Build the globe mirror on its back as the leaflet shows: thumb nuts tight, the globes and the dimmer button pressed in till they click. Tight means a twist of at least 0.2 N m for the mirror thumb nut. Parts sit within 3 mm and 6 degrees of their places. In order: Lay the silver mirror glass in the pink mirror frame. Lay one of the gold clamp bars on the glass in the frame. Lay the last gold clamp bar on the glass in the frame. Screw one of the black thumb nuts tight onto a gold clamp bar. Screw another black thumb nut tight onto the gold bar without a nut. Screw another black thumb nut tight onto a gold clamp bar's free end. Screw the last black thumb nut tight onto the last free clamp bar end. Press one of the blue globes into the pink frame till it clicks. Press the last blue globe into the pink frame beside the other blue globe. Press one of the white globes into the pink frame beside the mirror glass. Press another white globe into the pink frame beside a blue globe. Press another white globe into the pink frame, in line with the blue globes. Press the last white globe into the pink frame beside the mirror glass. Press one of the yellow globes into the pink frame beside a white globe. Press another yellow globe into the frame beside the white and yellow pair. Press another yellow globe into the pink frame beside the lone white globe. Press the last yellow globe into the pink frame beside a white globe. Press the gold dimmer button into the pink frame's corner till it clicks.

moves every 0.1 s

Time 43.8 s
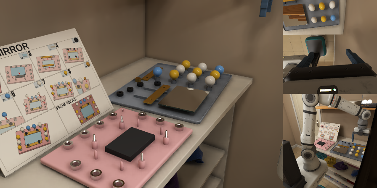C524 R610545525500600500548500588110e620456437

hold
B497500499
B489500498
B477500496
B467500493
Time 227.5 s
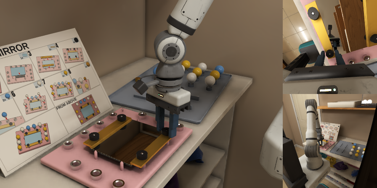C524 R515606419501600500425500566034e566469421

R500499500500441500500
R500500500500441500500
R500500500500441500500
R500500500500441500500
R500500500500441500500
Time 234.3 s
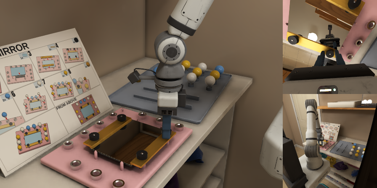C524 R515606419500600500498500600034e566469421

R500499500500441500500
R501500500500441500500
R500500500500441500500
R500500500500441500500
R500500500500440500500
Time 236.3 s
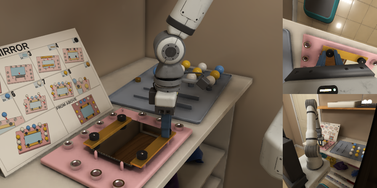C524 R515606419501600500481500402026e565469421

hold
hold
R500500500500523501500
R500500500500546501500
R500500500500559500500
R500500499500559500500
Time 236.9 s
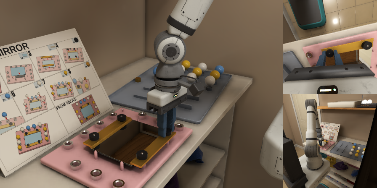C524 R515606420501600500427501431026e566469421

R500500499500559500500
R500500499500559500500
R500500499500560500500
R500500499500560500500
R500500499500559500500
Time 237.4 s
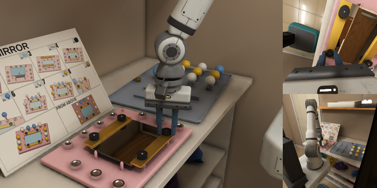C524 R515606420500600500402500518026e566469421

R500500499500559500500
R499500499500559500500
R499500499500559500500
R499500499500559500500
R499501499500560500500
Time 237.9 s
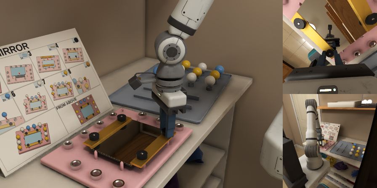C524 R515606419501600500476500597026e566469421

R499501500500560500500
R499501500500559500500
R499501500500559500500
R499501500500559500500
R499501500500559500500
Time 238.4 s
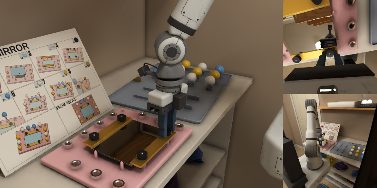C524 R515606419500600500571500570026e566469421

R499501500500559500500
R499501500500560500500
R499501501500560500500
R499501501500559500500
R500501501500559499500
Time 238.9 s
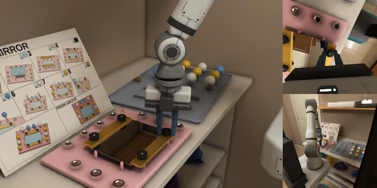C524 R515606419500600500596500473026e566469421

R500501501500559499500
R500501501500559500500
R500501501501559500500
R500501500500556500515
R500501500500536500508
